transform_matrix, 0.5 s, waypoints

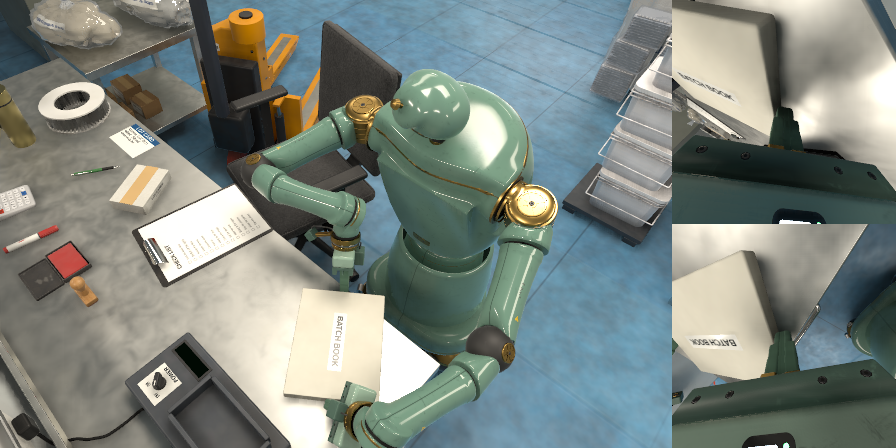R 486 -7 18, 27 25 -93, -75 -56 -37, 0. L 712 168 19, -4 -63 -77, 86 38 -35, 0. Camera 945 411 987, -46 -45 -76, -69 72 0
right matrix: 0.607 -0.745 0.274 0.486 -0.794 -0.557 0.245 -0.007 -0.030 -0.367 -0.930 0.018; gripper: 0.000
left matrix: -0.512 0.858 -0.036 0.712 0.676 0.377 -0.634 0.168 -0.530 -0.349 -0.773 0.019; gripper: 0.000

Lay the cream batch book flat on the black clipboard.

right matrix: 0.609 -0.744 0.277 0.492 -0.793 -0.557 0.247 -0.003 -0.030 -0.370 -0.929 0.019
left matrix: -0.512 0.858 -0.038 0.706 0.675 0.375 -0.636 0.164 -0.531 -0.351 -0.771 0.019
